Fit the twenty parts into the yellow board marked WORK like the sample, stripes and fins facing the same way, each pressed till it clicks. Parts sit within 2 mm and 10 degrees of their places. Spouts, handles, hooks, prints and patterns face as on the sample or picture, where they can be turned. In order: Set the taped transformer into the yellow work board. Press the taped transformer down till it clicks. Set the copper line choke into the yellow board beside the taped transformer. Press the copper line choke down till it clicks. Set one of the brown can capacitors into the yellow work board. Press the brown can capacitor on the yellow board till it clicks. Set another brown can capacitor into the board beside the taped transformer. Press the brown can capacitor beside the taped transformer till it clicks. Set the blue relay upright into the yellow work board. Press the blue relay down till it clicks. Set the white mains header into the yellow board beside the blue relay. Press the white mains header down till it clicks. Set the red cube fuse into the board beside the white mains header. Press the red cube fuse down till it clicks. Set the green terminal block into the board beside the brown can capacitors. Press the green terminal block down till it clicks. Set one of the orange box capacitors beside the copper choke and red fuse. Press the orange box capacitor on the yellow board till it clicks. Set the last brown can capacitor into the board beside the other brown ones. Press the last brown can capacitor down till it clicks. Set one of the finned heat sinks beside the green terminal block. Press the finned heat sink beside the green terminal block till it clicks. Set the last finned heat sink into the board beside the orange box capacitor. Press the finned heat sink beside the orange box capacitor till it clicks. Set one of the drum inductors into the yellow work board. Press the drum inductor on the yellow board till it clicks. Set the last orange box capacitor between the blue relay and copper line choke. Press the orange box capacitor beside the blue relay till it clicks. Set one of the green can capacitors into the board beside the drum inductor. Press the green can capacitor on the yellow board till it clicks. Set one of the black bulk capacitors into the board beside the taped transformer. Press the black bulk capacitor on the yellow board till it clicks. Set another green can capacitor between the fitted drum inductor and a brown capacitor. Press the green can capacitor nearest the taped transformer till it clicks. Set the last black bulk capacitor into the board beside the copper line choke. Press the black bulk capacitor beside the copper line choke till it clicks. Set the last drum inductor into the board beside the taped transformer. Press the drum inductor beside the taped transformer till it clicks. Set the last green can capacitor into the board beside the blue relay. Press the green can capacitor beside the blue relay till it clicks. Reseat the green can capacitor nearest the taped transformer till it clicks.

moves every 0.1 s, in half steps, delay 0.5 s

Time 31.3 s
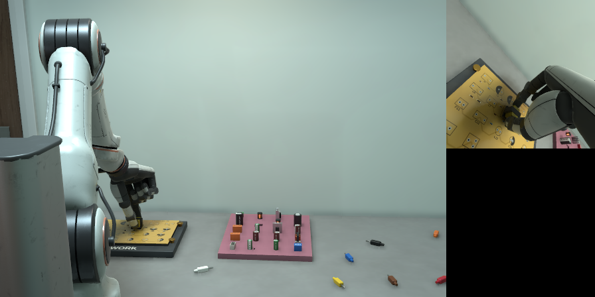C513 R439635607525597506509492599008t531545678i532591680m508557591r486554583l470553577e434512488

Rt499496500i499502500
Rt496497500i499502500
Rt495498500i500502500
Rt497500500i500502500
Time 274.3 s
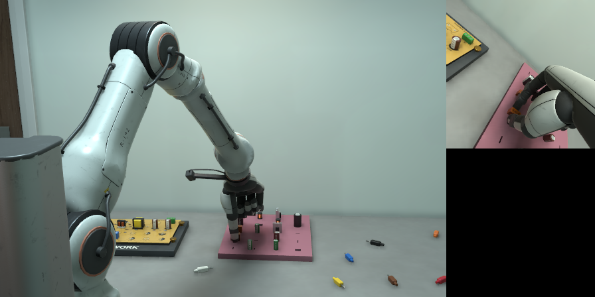C513 R509641589507600500510500600000t530552677i530583677m508557591r486553583l470554577e467514484

R499492498
R499484498
R499474498
R499472498
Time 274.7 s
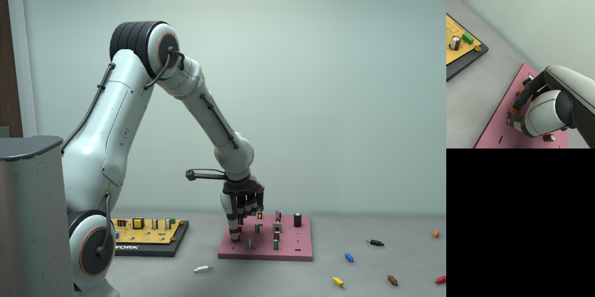C513 R509641589507600500510500600000t530552678i531582677m508557591r486553583l470554577e467514484

R502482499
hold
hold
R499498498
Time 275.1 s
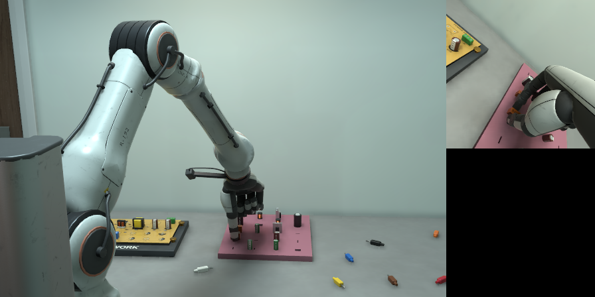C513 R509639589507600500510500600000t530552678i531582677m508557591r486553583l470554577e466513483

hold
hold
hold
hold
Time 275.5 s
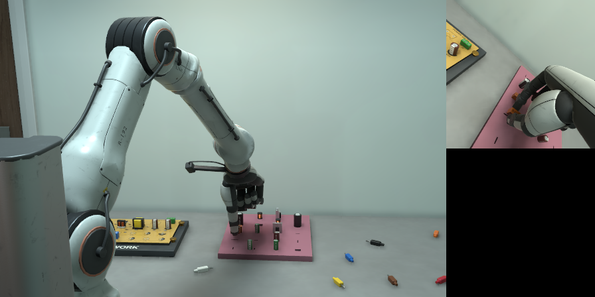C513 R509636589508600500510500600000t530552678i531582677m508557591r486553583l470554577e466512482

hold
hold
R494488500
R486476502
R467470507499500498500
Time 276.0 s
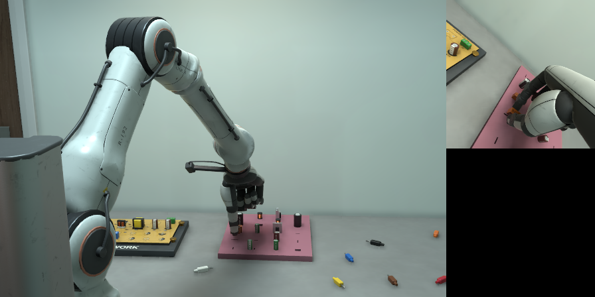C513 R509636589507600500510500600000t530552678i531582677m508557591r486553583l470554577e465512482

R447472511497500500500
R426476518497500500500
R410480520496500501500
R404486523496500501500
R400488524496500501500
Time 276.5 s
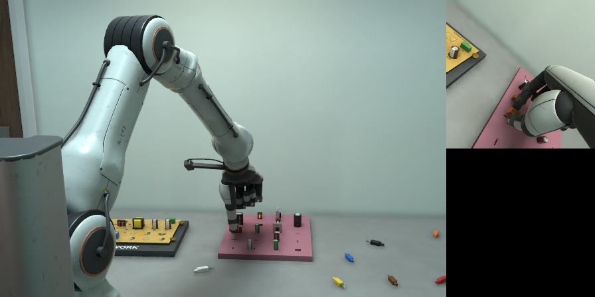C513 R507633589508600500510499600000t530552678i531582677m508557591r486553583l470554577e463510481

R398492525496500501500
R398494525496500501500
R398496525497500503500
R400496524497500503500
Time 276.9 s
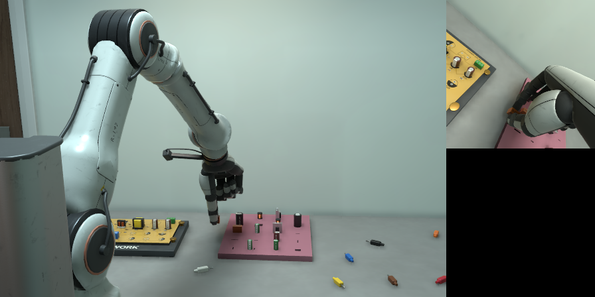C513 R490629593507600497510502599000t530552678i531582677m508557591r486553583l470554577e455508480

R398494525497500503500
R400494524497500503500
R401496523496498501500
R400500524
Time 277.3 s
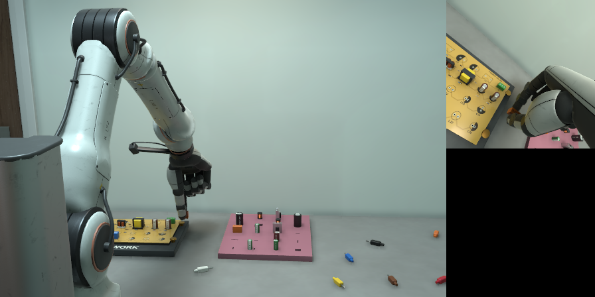C513 R468628599507600494510506599000t530552678i531582677m508557591r486553583l470554577e448509483

R403502524497500503500
R410506520
R422512519498500501500
R436518514498500501500
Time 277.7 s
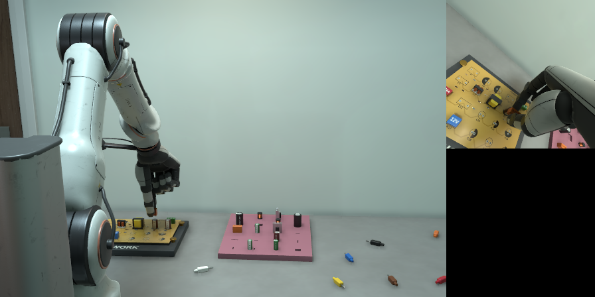C513 R446627604506599491510509599000t530552678i531582677m508557591r486553583l470554577e440511487

R458526509
R477530504
R493528501
R499520498
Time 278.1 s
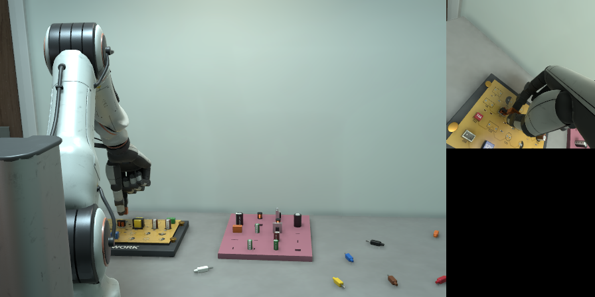C513 R425628610506599488510511599000t530552678i531582677m508557591r486553583l470554577e432516492

R502508499500500500500
R502500499
hold
hold
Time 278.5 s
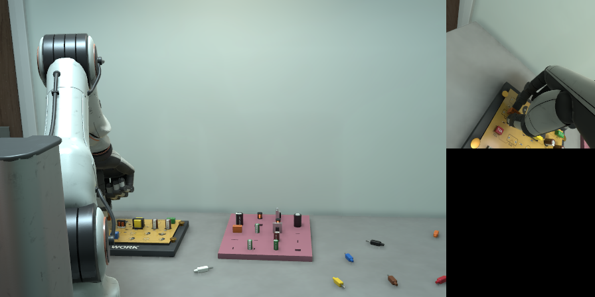C513 R416634612506599487510512599000t530552678i531582677m508557591r486553583l470554577e429519496

hold
hold
R503496497
hold
